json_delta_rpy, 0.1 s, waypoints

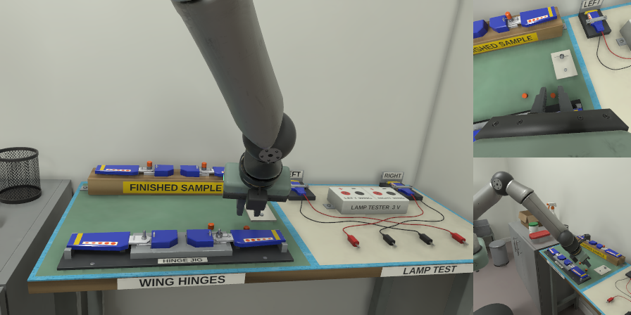R 595 -430 49, 58 -8 -81, -14 -99 0, 22. Base. Camera -27 -258 356, 93 -21 -30, -19 -98 9

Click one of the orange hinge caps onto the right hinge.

{"arm": {"position": {"x": 0.0, "y": 0.3, "z": -19.8}, "rotation": {"roll": 0.0, "pitch": 0.0, "yaw": 0.1}}, "base": {"forward": 0.3, "left": 0.0, "turn_left": 0.0}}
